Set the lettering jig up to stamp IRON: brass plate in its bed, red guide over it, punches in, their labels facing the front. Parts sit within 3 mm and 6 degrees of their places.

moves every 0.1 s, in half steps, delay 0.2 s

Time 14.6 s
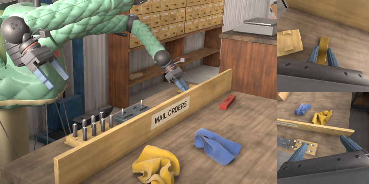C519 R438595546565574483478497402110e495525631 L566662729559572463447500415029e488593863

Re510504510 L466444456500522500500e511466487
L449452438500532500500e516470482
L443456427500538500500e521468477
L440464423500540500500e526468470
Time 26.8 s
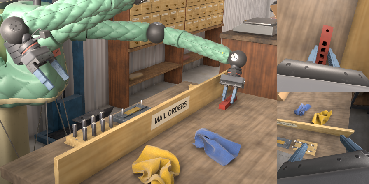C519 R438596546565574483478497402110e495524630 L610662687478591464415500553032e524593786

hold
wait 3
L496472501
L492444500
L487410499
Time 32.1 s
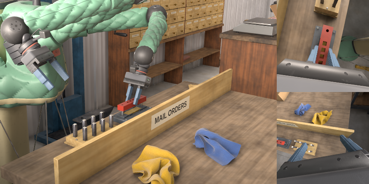C519 R438596545565574483478497402110e495524630 L494649644475591465419500558032e523570785

L498508502
L498508502
L498508502
L498506502
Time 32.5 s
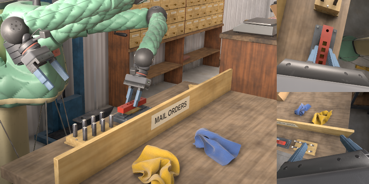C519 R438595546565574483478497402110e495524630 L494652644475591465419500558032e523572785

L498508502
L498508502
L498508502
hold
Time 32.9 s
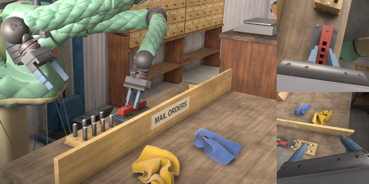C519 R438596546565574483478497402110e495524630 L494654644475591465419500558032e524573784

hold
L498496502
hold
hold
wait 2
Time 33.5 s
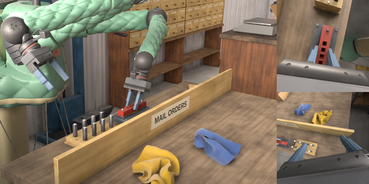C519 R438596545565574483478497402110e495524630 L494655644475591465419500558032e524574784

hold
hold
hold
L498496502500500500511
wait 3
L496494501500500500510
L496480501
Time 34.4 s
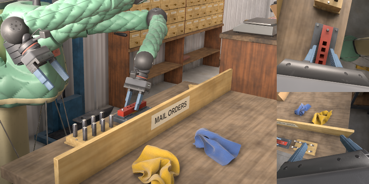C519 R438595546565574483478497402110e495524630 L494655644475591465419500558043e524574784

L495462497498500500500
L488448484495500503500
L476444466491500506513
L461448443484500512500
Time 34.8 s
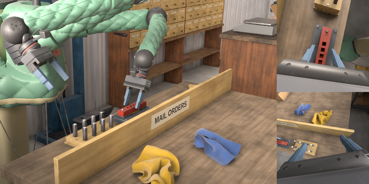C519 R438596545565574483478497402110e495524630 L494653644475590465419500558053e524572785

L448458423479500515500e507540459
L442468413475500518500e508554451
L441474411475500518500e506562445
L441482409473500518500e506580443
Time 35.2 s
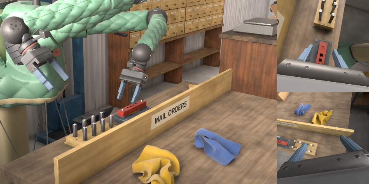C519 R438595546565574483478497402110e495524630 L488643636470586458419500558066e524575779

Re509510512 L441488411473500518500e502582442
L443494416475500518500
L446500422477500517500
L460496441480500513500
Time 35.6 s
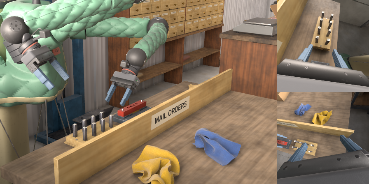C519 R438595545565574483479497402110e496523630 L476638614459571443419500558066e525586768

L473502463487500507500
L484500483493500504500
hold
L498498500
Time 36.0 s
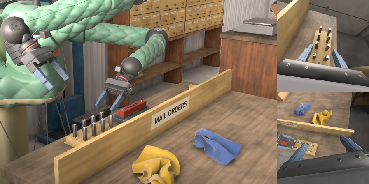C519 R438596545565574483478497402110e495524631 L467639601453559435419500559066e524598759

hold
hold
hold
L502496483500500500474
L507496466
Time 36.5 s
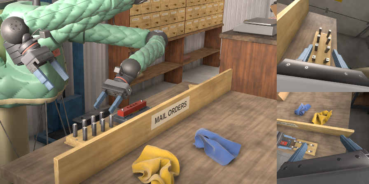C519 R438595546565574483478497402110e495524631 L467639600452558434419500559066e524600758

L505506458
L500518463
L497528476
L493534487
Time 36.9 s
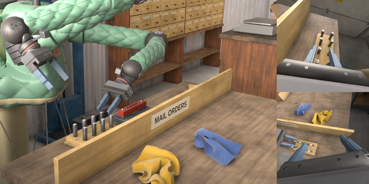C519 R438595546565574483478497402110e495524630 L468639595452558434419500559040e523601752

L493534495
L493526497
L496514499
hold
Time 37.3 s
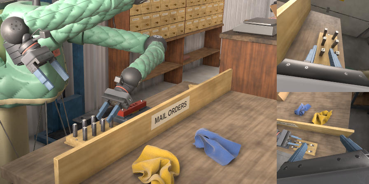C519 R438595546565574483478497402110e496524631 L467647590452558434419500559040e522606749

hold
L498496502500500500460
hold
hold
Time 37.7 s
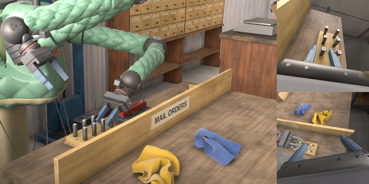C519 R438596545565574483478497402110e495524631 L467649590452558434419500559040e522607748

hold
hold
hold
hold
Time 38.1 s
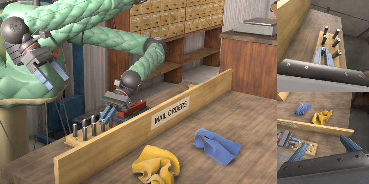C519 R438595546565574483478497402110e495524631 L467649590452558434419500559011e522607748

hold
L497476503e500496498
L498452502e502482500
L499426504e505468503
L501416512e507466511
L511408532
L524410554
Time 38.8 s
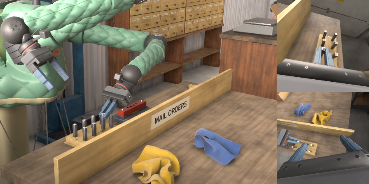C519 R438596545565574483478497402110e496524630 L467643590452558434419500559011e523601748

L536432578
L541458593
L547482600
L547500600e499530605
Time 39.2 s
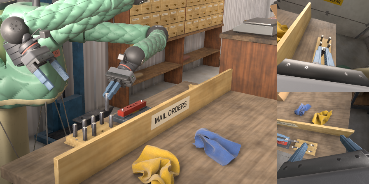C519 R438595546565574483479497402110e495525631 L472624600452558434419500558011e525593759

L546516598
L544528597
L541542591
L537548582
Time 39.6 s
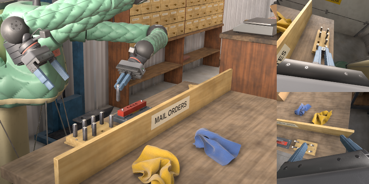C519 R438595546565574483479497402110e495524630 L482624621452558434419500558011e525596781

L526544562
L515534540
L507518521
L502506510
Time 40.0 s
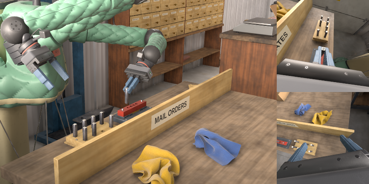C519 R438595546565574483478497402110e495524630 L489633637452558434419500559011e521605799

hold
hold
hold
L498506502e500506498
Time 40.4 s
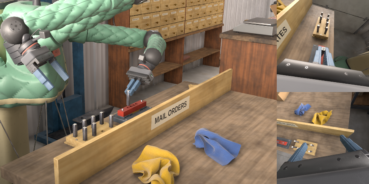C519 R438596545565574483478497402110e495524630 L490636640452558434419500559011e520607801

L500514500
L500520500
L498522500
L497524503
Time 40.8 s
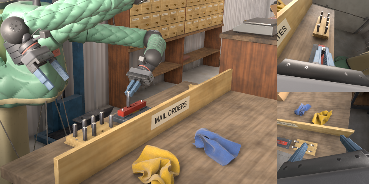C519 R438595546565574483478497402110e495524630 L490637640452558434419500559011e520607802

L498524502
L498516502
hold
hold
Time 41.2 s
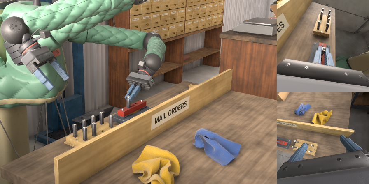C519 R438596546565574483478497402110e495524630 L491643640452558434419500559011e520611801

L498498502500500500511
hold
hold
hold
L498492500500500500518
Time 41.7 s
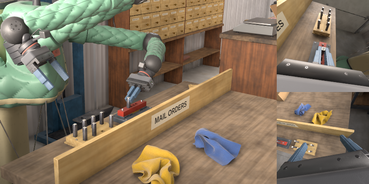C519 R438596545565574483478497402110e495524630 L491644640452558434419500559019e520611802

L495474497
L490456490
L475452462
L461458433
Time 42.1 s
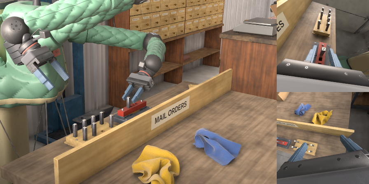C519 R438596546565574483478497402110e495524630 L491642639452558434419499559040e520610801

L448472411e518478404
L443482402e515478392
L443492400
L441500402
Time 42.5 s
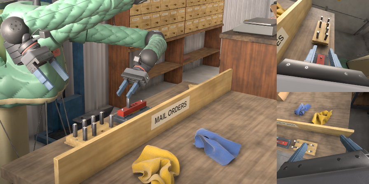C519 R438596545565574483478497402110e495524630 L484635627452558434419499559040e523604788

L441506402
L439510401
L441512400
L441514400
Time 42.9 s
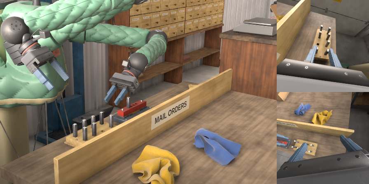C519 R438595546565574483478497402110e495524631 L472635606452558434419499559040e525601765

L444514406e478510392
L447512409e476510401
L458506429e479508423
L469504452498500498500e482516445
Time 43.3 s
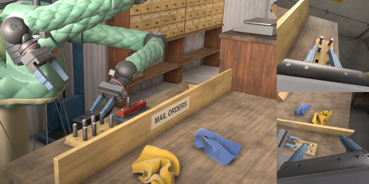C519 R438596545565574483478497402110e495524631 L461638585451558435419499559040e522600742

L485500477e490514472
L492498493e496512491
L500498500
hold
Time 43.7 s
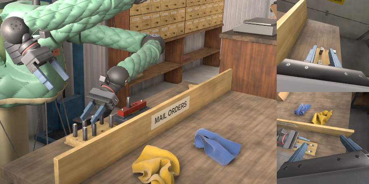C519 R438595545565574483478497402110e496524631 L454640573452558434419500559040e518600729

hold
hold
L493508497
L488520492498498500500
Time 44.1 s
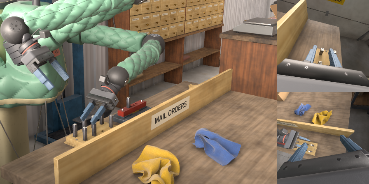C519 R438595546565574483478497402110e496524631 L455640573452557434419500559040e518600729

L487528489
L490528490
L492524493
L493520497500500500500
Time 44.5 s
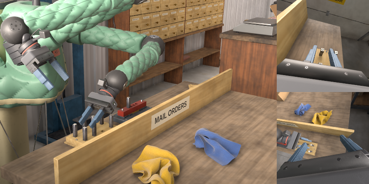C519 R438596545565574483478497402110e496524631 L453644571452557433419500558040e517602727

L496510501
hold
hold
L498496502500500500460
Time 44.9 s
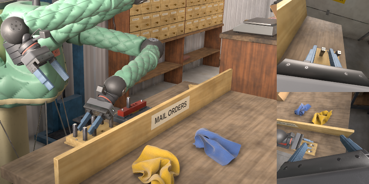C519 R438596545565574483478497402110e496524631 L452649570452557433419500558040e517605726

hold
hold
hold
hold
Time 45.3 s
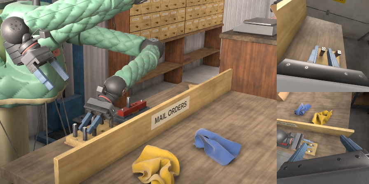C519 R438596546565574483478497402110e496524631 L452649570452557433419500558019e517605726

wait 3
L497476503
L498454502
L499428504
L502414510
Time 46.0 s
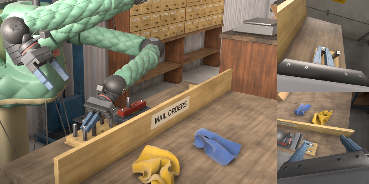C519 R438596545565574483478497402110e496524631 L452648570452557433419500558011e517604726

L510406526
L522406544
L535422566
L543444583
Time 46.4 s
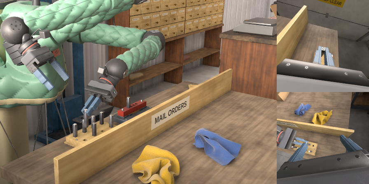C519 R438596545565574483478497402110e496524631 L453632572452557433419500558011e518595728

L552466595e521510596
Re507512505 L552480597e518518600
L553490599e515526603
L551498599e510534602
